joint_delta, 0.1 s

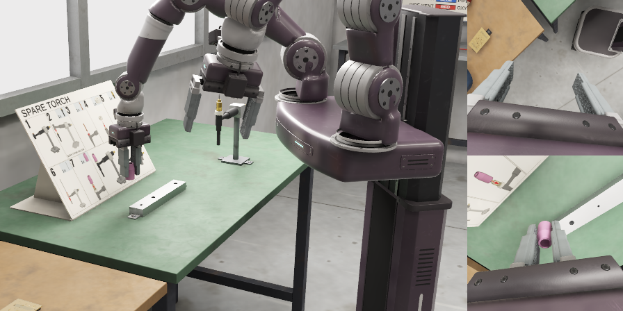R joints 13 48 16 90 1 25 -129, 479 -286 878, 2 0 -100, -90 -43 -2, 23. L joints 22 6 -1 126 22 48 53, 370 248 1137, 17 -23 -96, -99 -3 -17, 94. Torso joints 762. Base. Camera 617 1361 1445, -23 -92 -30, -97 23 3

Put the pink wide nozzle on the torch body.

R554414512580491503456495 L500500500500500499500500 B500500500
